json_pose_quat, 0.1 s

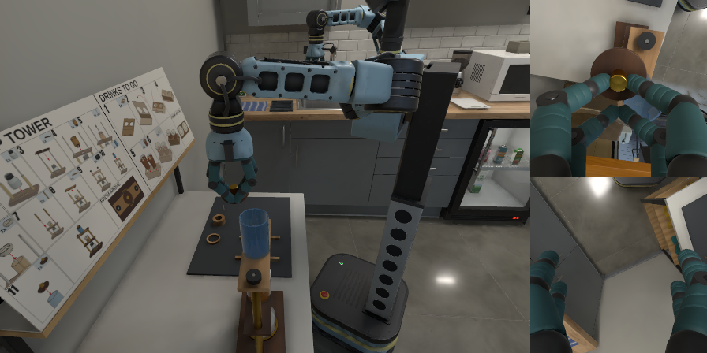R 379 -160 478, 0 0 -100, 0 100 0, 112, tips 19 -66 131, 19 66 131, -19 66 131, -19 -66 131. L 169 677 419, 1 0 -100, -78 -63 -1, 12, tips 18 14 130, 19 -14 131, -19 -5 130, -19 6 130. Base. Camera -142 1023 719, 49 -71 -50, -84 -55 -3
{"right": {"position": [0.379, -0.160, 0.478], "rotation": [0.002, 0.000, -1.000, 0.000], "gripper": 0.112, "thumb": [0.019, -0.066, 0.131], "index": [0.019, 0.066, 0.131], "middle": [-0.019, 0.066, 0.131], "ring": [-0.019, -0.066, 0.131]}, "left": {"position": [0.169, 0.677, 0.419], "rotation": [0.002, -0.903, 0.430, -0.005], "gripper": 0.012, "thumb": [0.018, 0.014, 0.130], "index": [0.019, -0.014, 0.131], "middle": [-0.019, -0.005, 0.130], "ring": [-0.019, 0.006, 0.130]}, "base": [0.000, 0.000, 0.000]}

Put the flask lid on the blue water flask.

{"right": {"position": [0.378, -0.160, 0.478], "rotation": [0.001, 0.000, -1.000, 0.000]}, "left": {"position": [0.121, 0.697, 0.424], "rotation": [0.004, -0.903, 0.429, -0.002], "gripper": 0.000, "thumb": [0.018, 0.004, 0.127], "index": [0.019, 0.001, 0.124], "middle": [-0.019, 0.009, 0.123], "ring": [-0.019, -0.008, 0.123]}}
